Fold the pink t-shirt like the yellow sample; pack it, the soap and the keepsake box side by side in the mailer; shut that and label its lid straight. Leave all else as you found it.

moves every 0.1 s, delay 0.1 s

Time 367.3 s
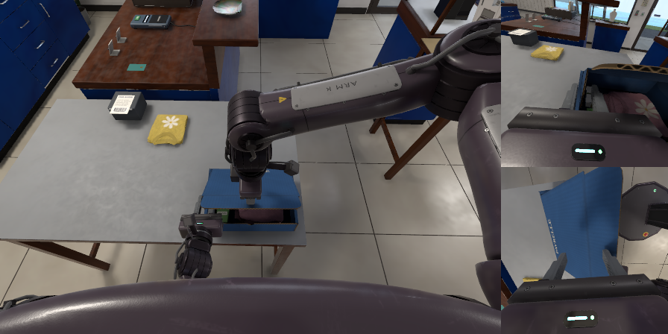C558 R502641321500599515499515401069e570544308 L469666326500532595600496502025e406613240 E500557

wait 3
L500499491
L500499483
L499499475
L495498471501502500500
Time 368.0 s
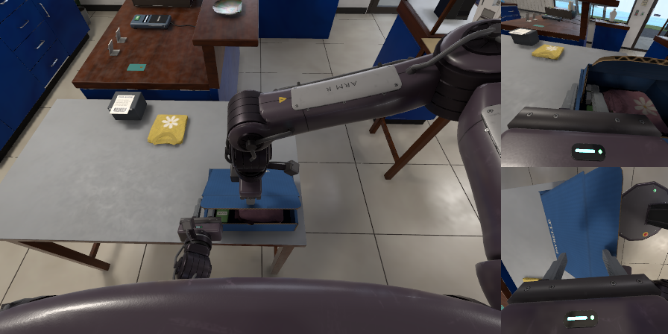C558 R502641321500599515499515401069e570544308 L469666323500532595600496502026e405613238 E500557

L480497478501508500500
L466496489500513500503
L464493499497515501500
L470490504494515502507
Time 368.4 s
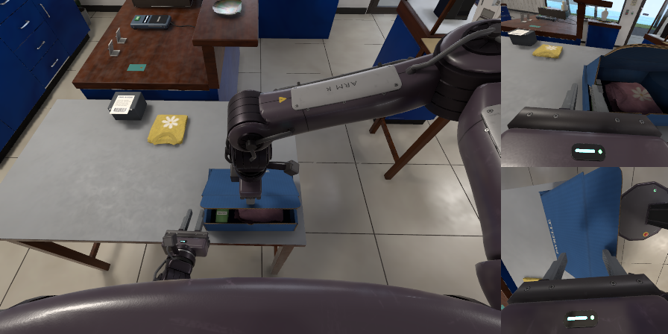C558 R502641321500599515499515401069e569544309 L460665314510531594600496491026e393603236 E500557

L479486506491513503500
L486482507488512503504
L489480507487512504500
L489480507488511505504
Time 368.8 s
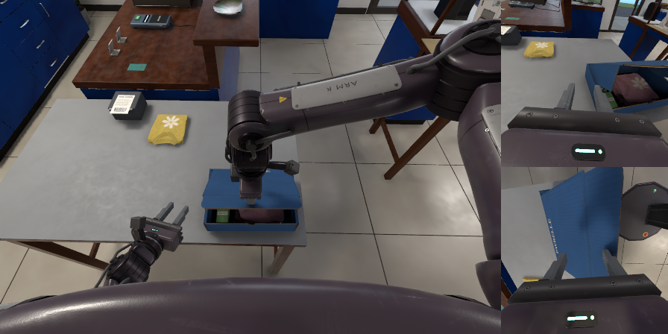C558 R503641321500599515499515401069e570544308 L450659317527544585596497471037e378580239 E500557

L490481507488510504500
L490483507487508504506
L493487509486501504500
L497490512486494504506
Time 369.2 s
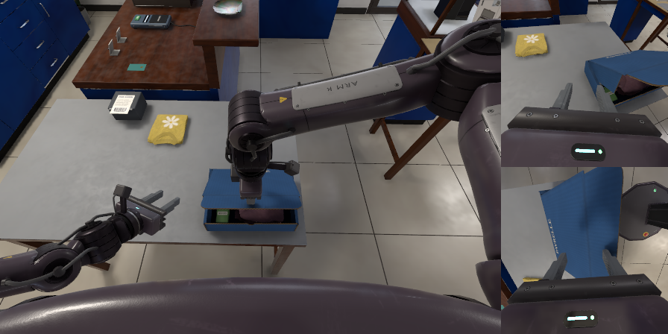C558 R503641321500599515499515401069e570544308 L445652320535559573591497459046e372559239 E500557

R501500499 L499491513486490504500
L499492513486489504505
L499492513486489505500
L498492512486490505506
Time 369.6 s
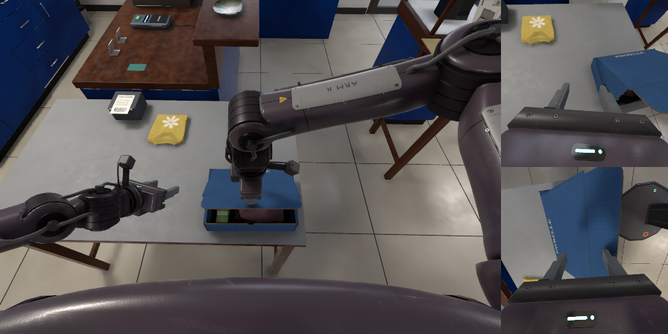C558 R503641321500599515499515401069e570544308 L443647327523577560596494471057e372560242 E500557

L498492512487489504500
L498492512487489504504
L499492511487490504500
L499493508489492504500
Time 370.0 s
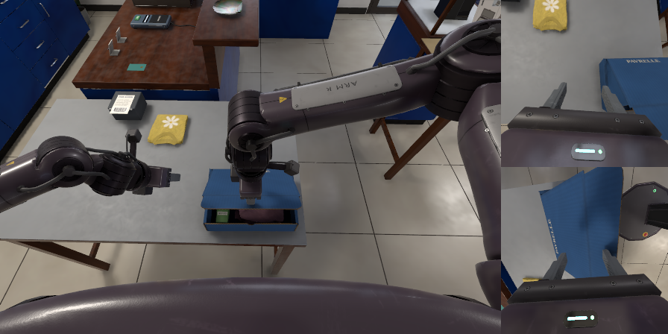C558 R503641321501599515499515401069e570544308 L442644333509588547599496488067e377570255 E500557

L500495505491494503500e515507530
L500496503494495502500e511501523
hold
L501499498499500501503
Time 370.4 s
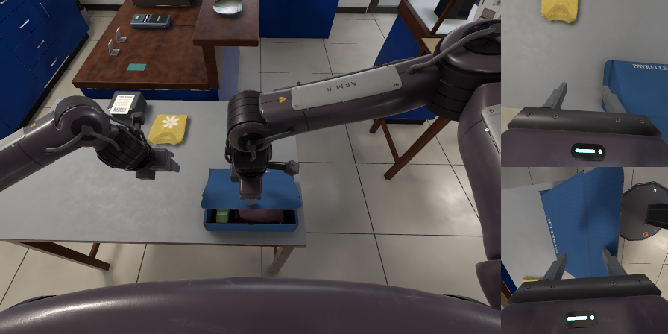C558 R502641321500599515499515401069e570544308 L441641336502593536600499498067e382573266 E500557

hold
hold
hold
hold
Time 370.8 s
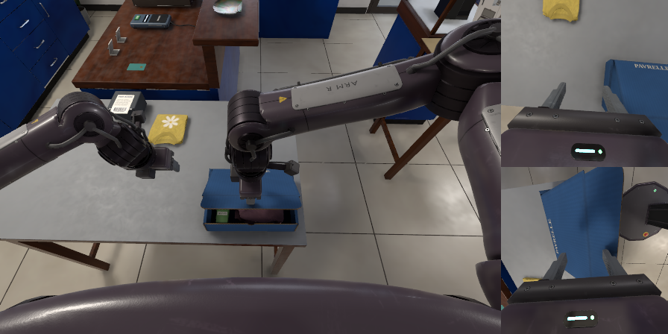C558 R502641321500599515499515401069e570544308 L441641336500594535600500499070e383573267 E500557

hold
hold
L502500498
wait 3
R501505495500500500505
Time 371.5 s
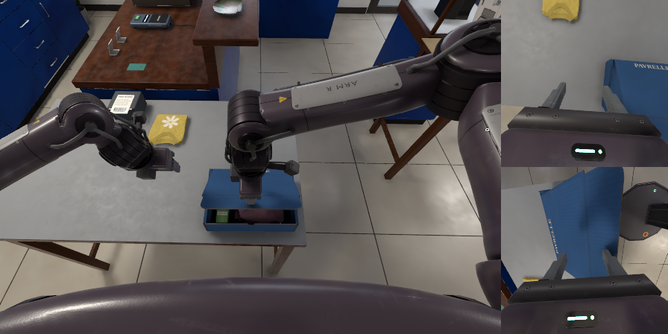C558 R502641321500599515499515401069e570544308 L441641336500594535600500499070e383573267 E500557

R501510491500500500511
R501516489502500500500
R501520488503500500518
R501523488504500500500e492511501
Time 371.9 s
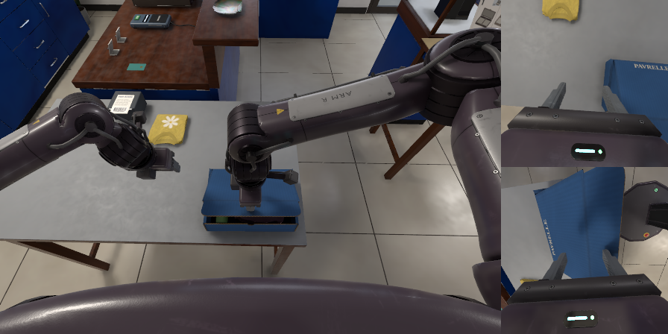C558 R502647317501599517499517401071e569547308 L441641336500594535600500499070e383573267 E500557

R501525488505500501512
R501526489506500501500
R501527490506500500500
R501528492505500499500
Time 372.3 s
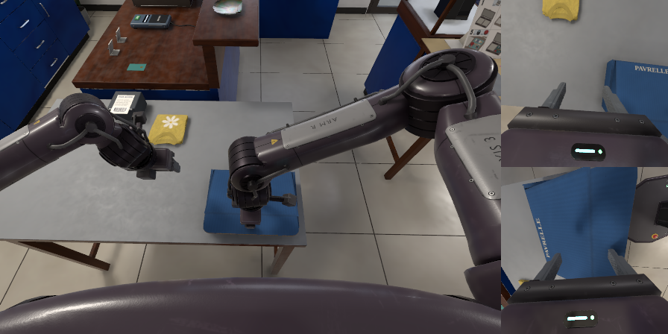C558 R502658313500597524499524403090e566553309 L441641336500594535600500499070e383574267 E500557

R501529493505500500500
R501527494505500500500
R502524495505499500500e488515497
R502521497505499500500
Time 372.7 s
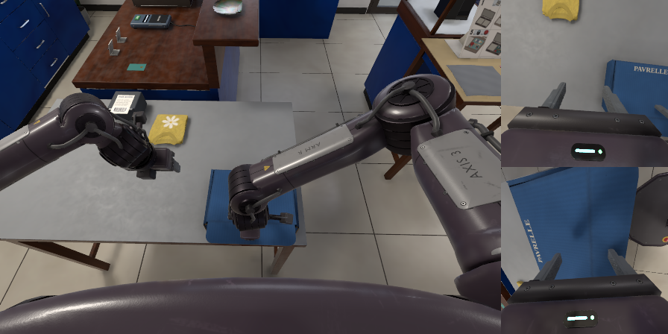C558 R502671310501595532499532405090e562562308 L441641336500594534600500499070e383574268 E500557

R501517498505500500500
R501513500506500500500
R501511502505500500500
R501507503503500500500
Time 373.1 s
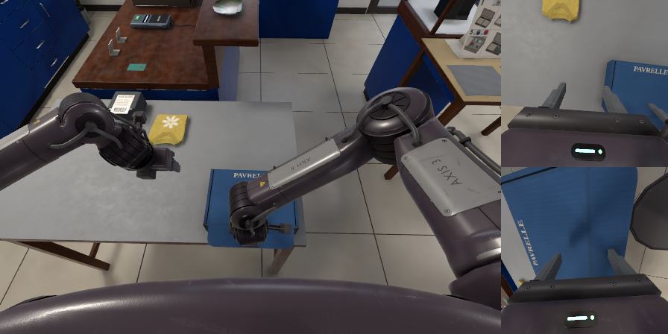C558 R502677310500592538499538408090e558567307 L441641336500594535600500499070e383574268 E500557

R501504503
hold
hold
hold
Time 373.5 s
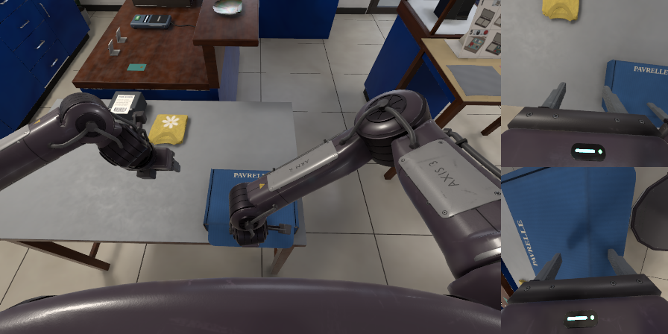C558 R502678311501592539500539408090e557568307 L441641337500594535600500499070e383574268 E500557

hold
L506502503e504499508
L512506508499500500505e508500515
L518511514e515506520
L523515518499500500510
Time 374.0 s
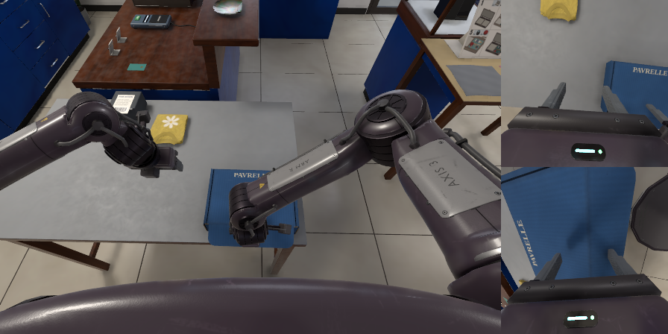C558 R503678311501592540500540408090e557568308 L444642339500594534600500499070e385573271 E500557

L527519522499501500500
L530520525499501500505
L532521526498501500500
L533521526499501500504
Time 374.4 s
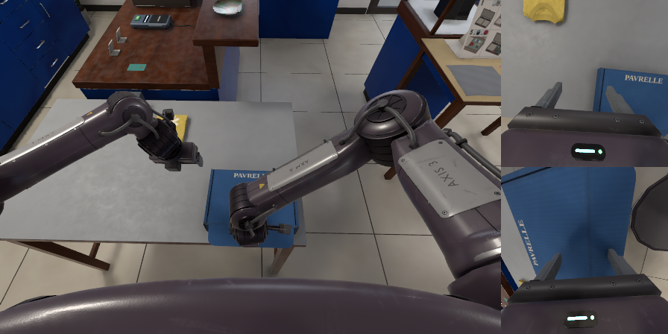C558 R502678311501592539500539408090e557568307 L455651348501595532600500498085e396580281 E500557

L534521524499500500500
L534520521499500500500
L537519517
L540519513
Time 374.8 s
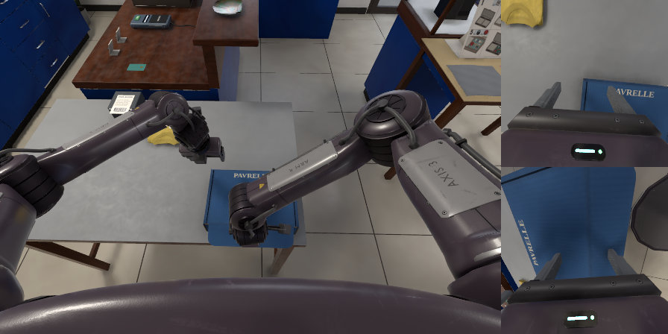C558 R502678311501592539500539408090e557568307 L469661359501596529600500497089e411584291 E500557

L542518510
L541519509
L537523508
L531528505
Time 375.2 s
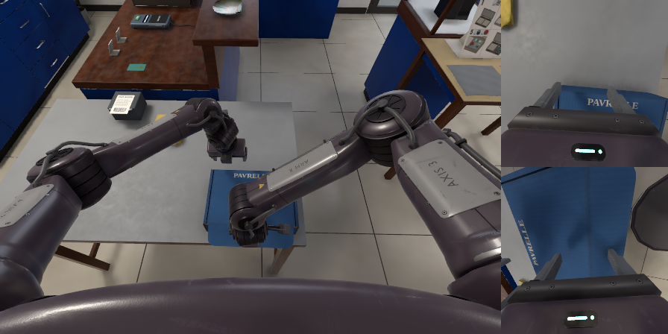C558 R502678311501592540500540408089e557568307 L487670364501596529600500497089e429587297 E500557

L522530501
L514527498
L507519493
L503510491
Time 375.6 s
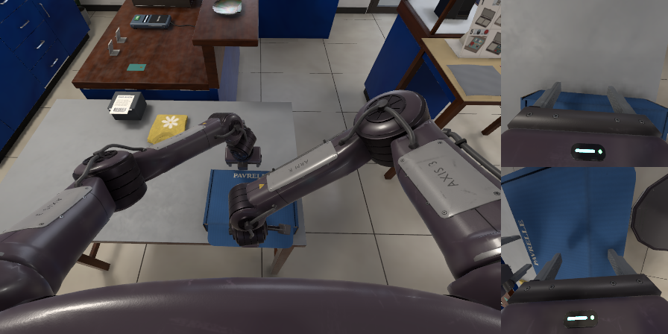C558 R502678311500592540499540408089e556568307 L497682366501596529600500497089e442590297 E500557

L501503493
hold
hold
hold
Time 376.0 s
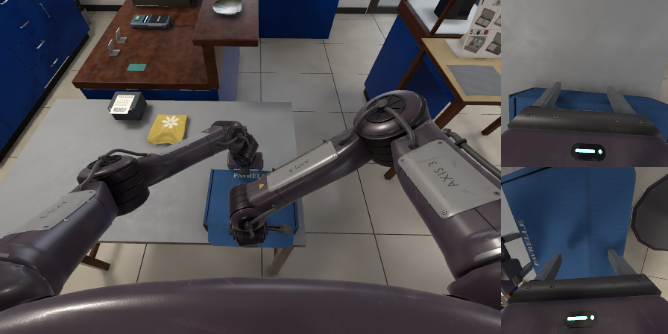C558 R502678311500592540499540408089e557568307 L498685363501595530600500497089e442592296 E500557

hold
hold
L499499500
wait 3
R501504502503501500500
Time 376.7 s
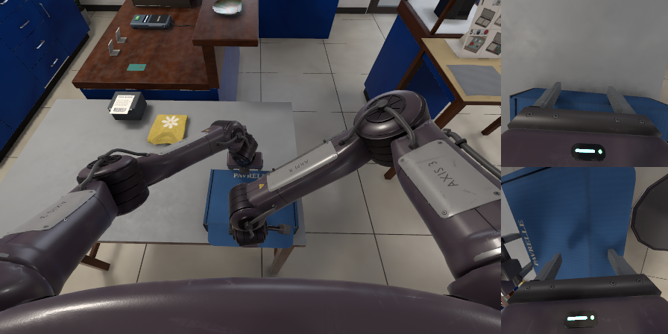C558 R502678311500592540499540408089e557568307 L498685364501595530600500497089e442592296 E500557

R502505504505502500500
R501505505506502500500
R501506507508501500500e498511497
R501505509508501500500e501512497
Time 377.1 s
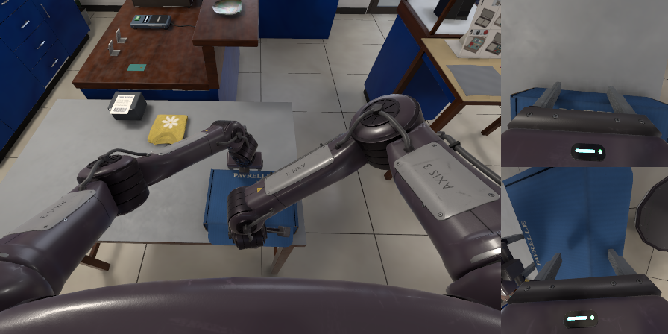C558 R502679312501590545498545411090e555569307 L498685364501595530600500497089e442592297 E500557

R501504509508501500500e501511497
R502503511508501500500e500508498
R501503512507501501500
R501503511506501501500
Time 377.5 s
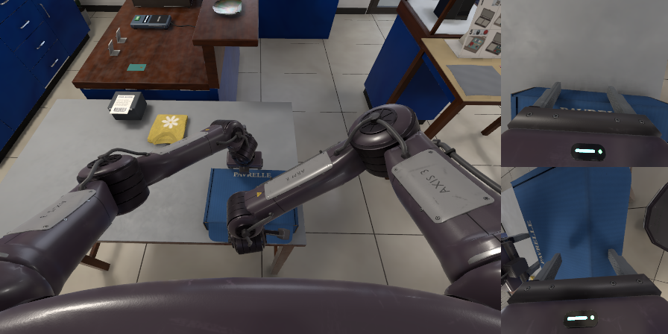C558 R502679313502586550498550414091e556573306 L498685365501595530600500497090e443592297 E500557

hold
hold
hold
R501502507
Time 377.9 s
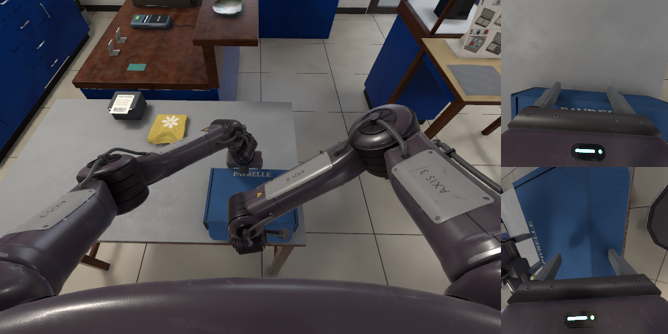C558 R502679314502585552498552415091e556573306 L498684365501595530600500497090e442592297 E500557

R501501508
R501500508
R501499508
L501500496
R500498506
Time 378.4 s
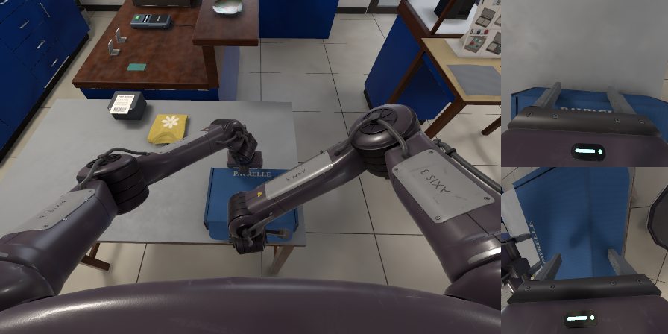C558 R502679314502585552498552415091e556573305 L498684365501595530600500497090e442592297 E500557

R500498506
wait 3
R500498505
R500497504
R500496504
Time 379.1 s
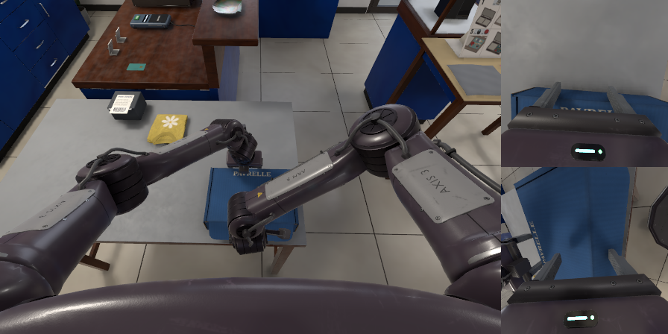C558 R502678314502585553498553415092e556573305 L498684365501595530600500497090e442592296 E500557

R500496504
R500496503
hold
R501497503
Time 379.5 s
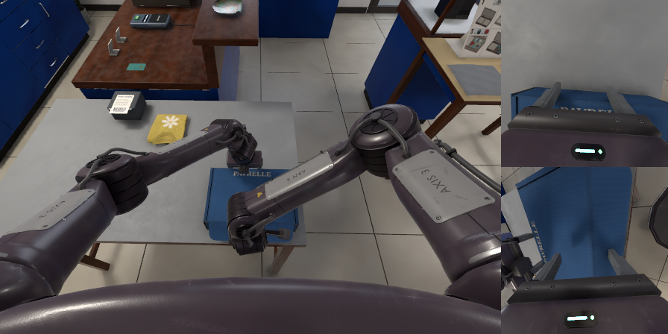C558 R502677314502585553498553415091e556573305 L498684364501595530600500497090e442591296 E500557

hold
hold
hold
hold
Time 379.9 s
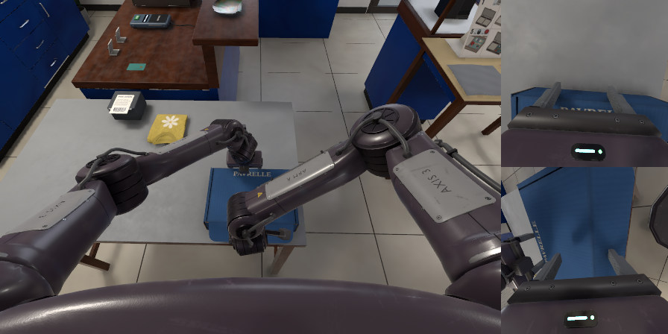C558 R502677314501585553497553415091e557573305 L498684364501595530600500497090e442592296 E500557

R500497503
R500494502
R501491500501500500500
R501489498500499500506
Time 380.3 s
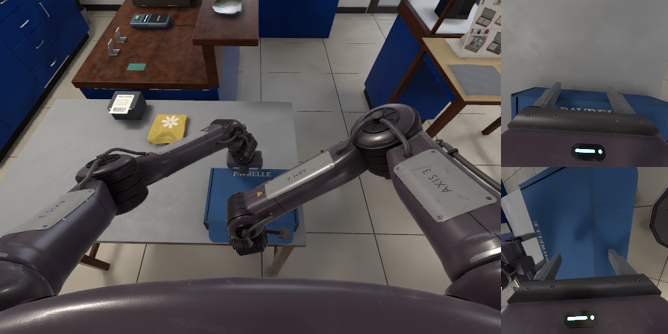C558 R502676314502584554497554416090e557573305 L498684364501595530600500497089e442592296 E500557

R500488494
R500489491499500500512
R500494486497500500500e500497501
R500498484496500500516
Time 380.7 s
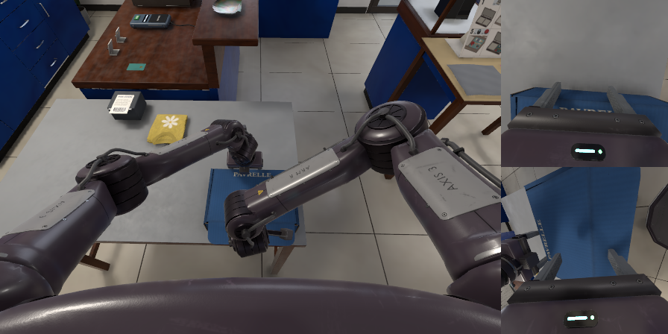C558 R502671311501585552498552415095e558572305 L498684364501595530600500497089e442592296 E500557

R500501482496500500500
R500504483497500500500
R500507487497500500500
R500510491
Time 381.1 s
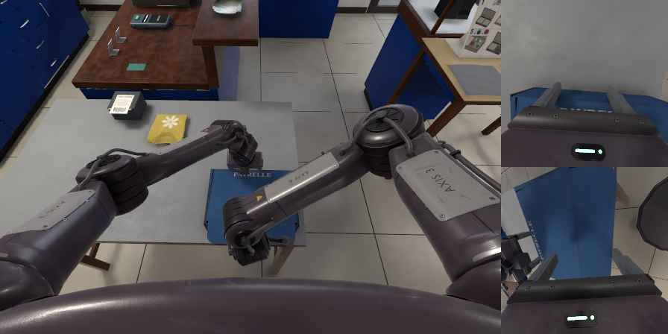C558 R502673304501588547498547412106e557573305 L498685364501595530600500497089e442592296 E500557

R500511496498500500500
R500511498
R500509500
R500506499499500500500
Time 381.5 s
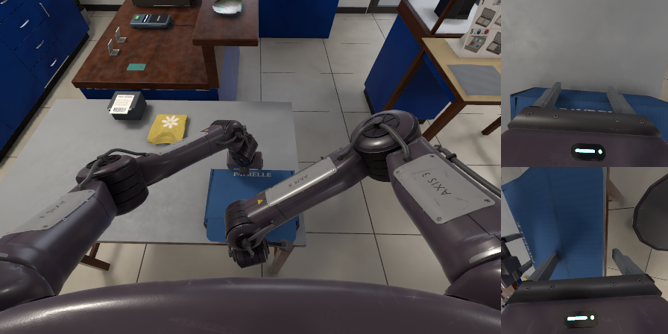C558 R502678303501589545498545411106e557575304 L498685364501596530600500497089e442592296 E500557

R500503499
hold
hold
hold
R501497499
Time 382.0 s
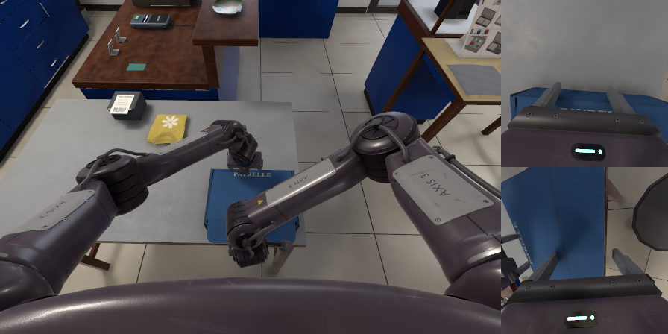C558 R502679303501590544498544410106e557576304 L498685364501596530600500497089e442592296 E500557

R501493499
R500489499499500500500
R500487499
R500485498499500500500e502490503
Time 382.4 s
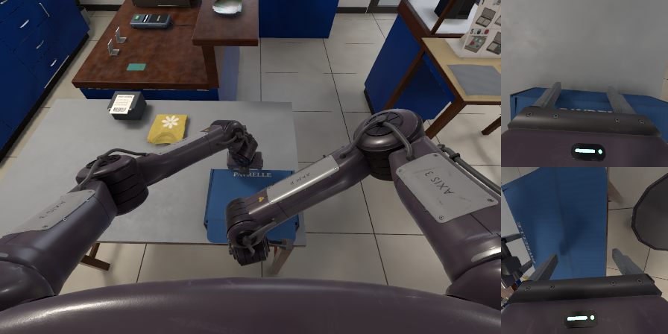C558 R503676303501590544498544410106e558575304 L498685363501596530600500497089e442592296 E500557

R500485499499500500500
R500485499498500500500
R501486498
R501489499
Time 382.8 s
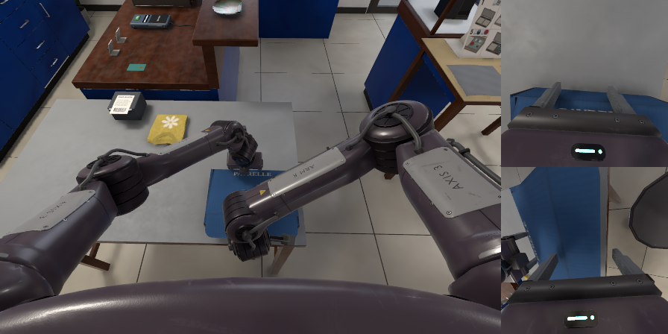C558 R503670303501591541498541409106e560571306 L498685364501596530600500497089e442592296 E500557

R500492499
R500495498499500500500
hold
hold
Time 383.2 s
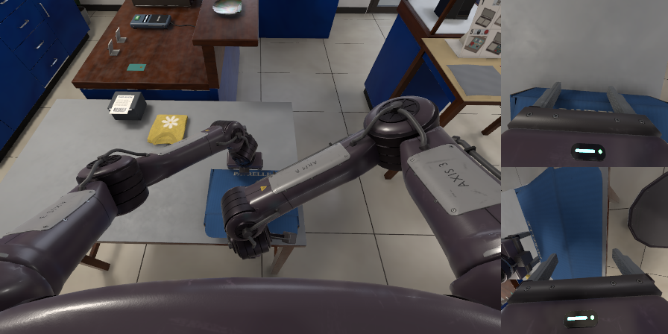C558 R503667303501591541498541409106e560570306 L498685363501596530600500497089e442592296 E500557

R500500499
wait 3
R499500498
hold
hold
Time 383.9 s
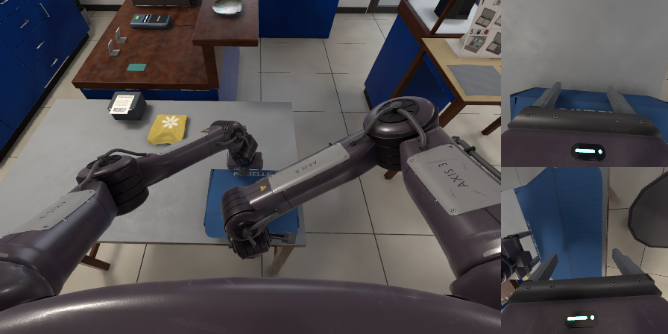C558 R502667303501591540498540409106e560570306 L498685363501596530600500497089e442592296 E500557

hold
R500498499
R500496499499500500496
R500495499498500500500
R500494499497500500492
R500493499497500500500
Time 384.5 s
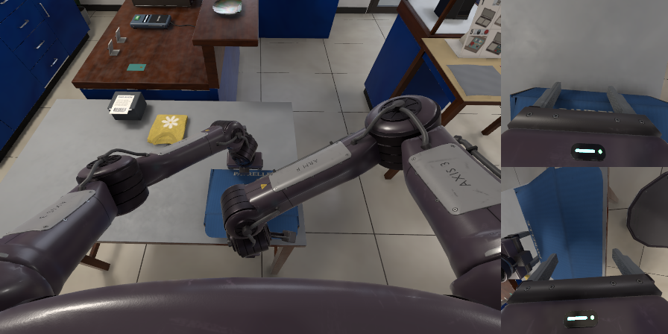C558 R502666303501592539498539408106e561569306 L498685363501596530600500497089e442592296 E500557

R500492499496500500488
R500492499496500500500e504489503
R500493499496500500500e501486503
R500495501496500500500
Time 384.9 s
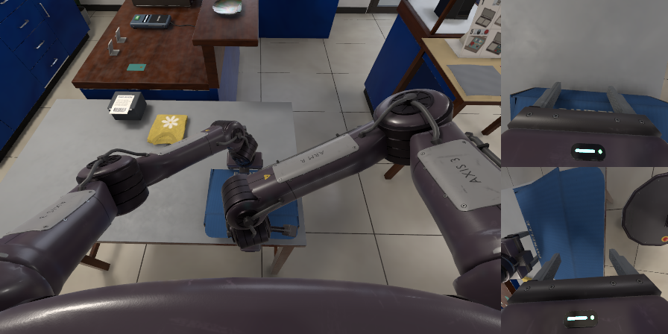C558 R502663303501594534498534406094e563566307 L498685363501595530600500497089e442592296 E500557

R500497504496500500495
R501499505496500500500
R501500506496500500497
R500501506496500500500
